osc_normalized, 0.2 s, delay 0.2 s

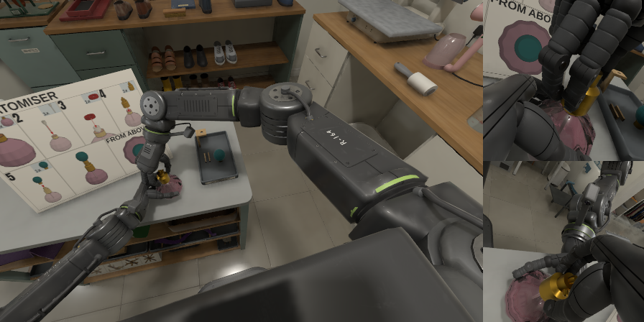R 456 120 91, 0 0 -100, -72 70 0, 33, tips 12 16 104, 20 61 105, 5 63 105, -8 34 55, -18 33 50. L 459 113 36, 27 -84 -47, -95 -30 0, 67, tips 13 2 104, 17 -75 106, 4 -80 106, -10 -78 102, -24 -74 92. Base. Camera 123 -19 568, 55 -16 -82, -28 -96 0

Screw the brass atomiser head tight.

[0.003, 0.002, 0.000, -0.002, 0.002, -0.310, 0.43, 0.000, 0.000, 0.000, 0.000, -0.011, 0.001, 0.000, -0.016, 0.000, 0.000, 0.000, 0.000, 0.000, 0.000, 0.000, 0.005, 0.000, -0.001, -0.001, 0.001, 0.111, -0.29, -0.006, -0.005, 0.000, 0.007, -0.004, 0.000, 0.000, 0.000, 0.000, 0.000, 0.000, 0.000, 0.000, 0.000, 0.000, 0.000, 0.000, 0.000]
